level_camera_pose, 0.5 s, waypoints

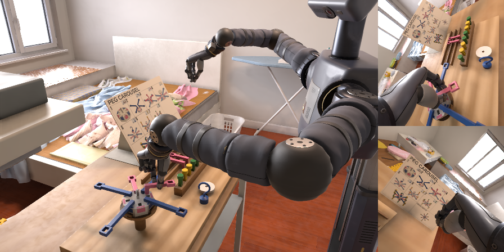R 14 339 1240, -13 99 4, -93 -14 35, 0, tips 14 39 123, 22 48 125, 4 50 125, -12 51 122, -28 53 109. L -87 482 683, -6 99 -9, 35 -6 -94, 8, tips 15 -35 124, 24 -57 125, 6 -58 125, -10 -43 56, -22 -42 51. Base. Camera 1486, 0 41 91, 100 0 0
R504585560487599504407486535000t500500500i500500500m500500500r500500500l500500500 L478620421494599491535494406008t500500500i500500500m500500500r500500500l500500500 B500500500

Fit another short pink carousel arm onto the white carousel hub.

Rt501504499i500502500r500501500 L478621421493599490540494408000t501491497i499505498m500504498l501501501
